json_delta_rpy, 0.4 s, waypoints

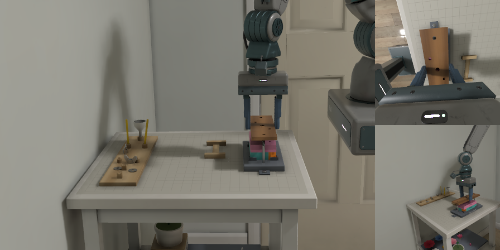R 376 213 905, 1 0 -100, 100 0 1, 56. Base. Camera 439 1438 1242, 9 -96 -26, -100 -8 -4

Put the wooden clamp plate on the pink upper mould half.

{"arm": {"position": {"x": 0.0, "y": 0.0, "z": -2.0}, "rotation": {"roll": 0.4, "pitch": 0.0, "yaw": 0.4}, "grip": 0.45}}
